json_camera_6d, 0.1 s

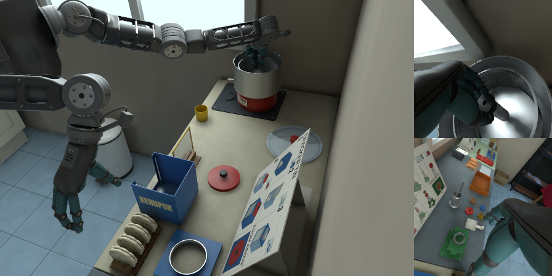R -220 131 667, 19 71 67, -52 66 -54, 96, tips 15 -12 123, 21 106 124, 4 106 125, -13 107 122. L 214 -316 1406, 8 74 67, 38 59 -71, 32, tips 15 -23 125, 24 -70 126, 7 -69 125, -10 -41 66. Camera 920, -7 -74 -67
{"right": {"position": [-0.220, 0.131, 0.667], "rotation": [0.830, 0.248, -0.500, -0.524, 0.656, -0.544], "gripper": 0.096, "thumb": [0.015, -0.012, 0.123], "index": [0.021, 0.106, 0.124], "middle": [0.004, 0.106, 0.125], "ring": [-0.013, 0.107, 0.122]}, "left": {"position": [0.214, -0.316, 1.406], "rotation": [0.921, -0.312, 0.234, 0.382, 0.594, -0.708], "gripper": 0.032, "thumb": [0.015, -0.023, 0.125], "index": [0.024, -0.070, 0.126], "middle": [0.007, -0.069, 0.125], "ring": [-0.010, -0.041, 0.066]}}

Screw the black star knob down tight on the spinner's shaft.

{"right": {"position": [-0.220, 0.131, 0.667], "rotation": [0.830, 0.248, -0.500, -0.524, 0.655, -0.544], "gripper": 0.096, "thumb": [0.015, -0.012, 0.123], "index": [0.021, 0.106, 0.124], "middle": [0.004, 0.106, 0.125], "ring": [-0.013, 0.107, 0.122]}, "left": {"position": [0.214, -0.315, 1.407], "rotation": [0.930, -0.296, 0.216, 0.357, 0.602, -0.714], "gripper": 0.017, "thumb": [0.015, -0.026, 0.124], "index": [0.024, -0.067, 0.125], "middle": [0.007, -0.068, 0.124], "ring": [-0.010, -0.041, 0.066]}}
